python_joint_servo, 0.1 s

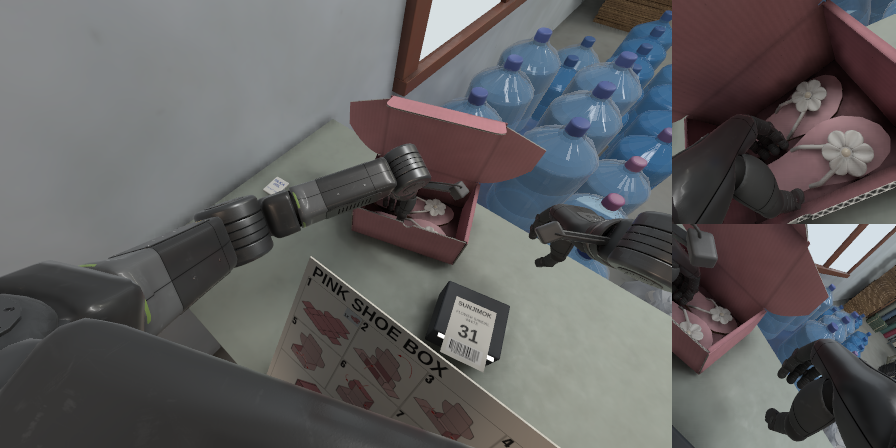R joints 79 65 -100 122 37 -56 70, 441 -250 162, 4 1 -100, 100 9 4, 41, tips 15 19 124, 21 74 125, 4 75 125, -13 75 122, -27 77 109. L joints 49 7 -61 70 27 -78 51, 515 1 40, -26 1 -97, -97 2 26, 54, tips 15 -14 125, 21 -83 126, 4 -83 125, -13 -84 121, -28 -79 110. Torso joints 367. Base. Head 17 56. Camera 62 19 667, 53 17 -83, 29 -96 0
right.servo_j([1.373, 1.143, -1.738, 2.125, 0.652, -0.979, 1.218])
right.gripper.move(0.041)
right.move_thumb(0.015, 0.019, 0.124)
right.move_index(0.021, 0.074, 0.125)
right.move_middle(0.004, 0.075, 0.125)
right.move_ring(-0.013, 0.075, 0.122)
right.move_little(-0.027, 0.077, 0.109)
left.servo_j([0.847, 0.120, -1.068, 1.216, 0.470, -1.366, 0.888])
left.gripper.move(0.054)
left.move_thumb(0.015, -0.014, 0.125)
left.move_index(0.021, -0.083, 0.126)
left.move_middle(0.004, -0.083, 0.125)
left.move_ring(-0.013, -0.084, 0.121)
left.move_little(-0.028, -0.079, 0.110)
torso.move(0.367)
base.move(0.000, 0.000, 0.000)
head.move(0.299, 0.980)

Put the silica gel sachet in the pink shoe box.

right.gripper.move(0.040)
right.move_middle(0.004, 0.074, 0.125)
right.move_ring(-0.012, 0.075, 0.121)
right.move_little(-0.028, 0.077, 0.109)
left.servo_j([0.869, 0.131, -1.053, 1.269, 0.473, -1.411, 0.893])
left.gripper.move(0.072)
left.move_thumb(0.015, -0.002, 0.125)
left.move_index(0.021, -0.093, 0.126)
left.move_middle(0.004, -0.093, 0.125)
left.move_ring(-0.013, -0.094, 0.121)
left.move_little(-0.028, -0.092, 0.109)
